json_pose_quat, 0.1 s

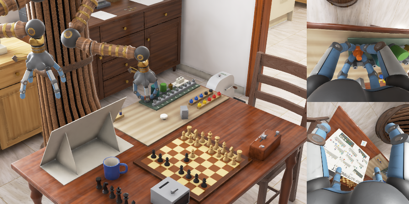R 450 -498 1089, 0 0 -100, 0 100 0, 195, tips 0 -110 179, 109 0 179, 0 109 179, -109 0 179. L 491 128 802, -2 14 -99, -76 64 10, 26, tips 0 23 178, 23 0 178, 0 -23 178, -22 0 178. Base. Camera 2087 -1455 2042, -61 62 -49, 72 70 -1
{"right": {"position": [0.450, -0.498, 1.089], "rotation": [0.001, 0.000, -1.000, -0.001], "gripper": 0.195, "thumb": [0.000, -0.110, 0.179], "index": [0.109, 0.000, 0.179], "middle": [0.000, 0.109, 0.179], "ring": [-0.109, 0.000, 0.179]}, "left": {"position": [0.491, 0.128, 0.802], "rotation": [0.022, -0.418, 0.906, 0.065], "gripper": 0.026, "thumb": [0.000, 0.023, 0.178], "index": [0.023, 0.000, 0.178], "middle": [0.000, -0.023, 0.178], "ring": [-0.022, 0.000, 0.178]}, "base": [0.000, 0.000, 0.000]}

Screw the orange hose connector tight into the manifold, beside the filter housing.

{"right": {"position": [0.450, -0.499, 1.089], "rotation": [0.001, 0.000, -1.000, 0.000]}, "left": {"position": [0.490, 0.128, 0.803], "rotation": [0.022, -0.414, 0.908, 0.065], "gripper": 0.012, "thumb": [0.000, 0.017, 0.175], "index": [0.014, 0.000, 0.174], "middle": [0.000, -0.014, 0.174], "ring": [-0.012, 0.000, 0.174]}}
